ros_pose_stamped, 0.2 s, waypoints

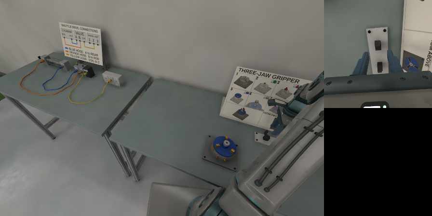R 456 -351 99, -1 1 -100, 96 -29 -1, 40. Base. Camera 3 157 675, 68 7 -73, 11 -99 0
pose: {position: {x: 0.4564, y: -0.3509, z: 0.0994}, orientation: {x: -0.804, y: -0.594, z: 0.000, w: 0.004}}
gripper: {position: 0.0396}
base: {forward: 0.0000, left: 0.0000, turn_left: 0.000}

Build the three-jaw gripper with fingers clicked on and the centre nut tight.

pose: {position: {x: 0.4584, y: -0.3516, z: 0.0893}, orientation: {x: -0.800, y: -0.600, z: 0.000, w: -0.002}}
base: {forward: -0.0001, left: 0.0000, turn_left: 0.000}
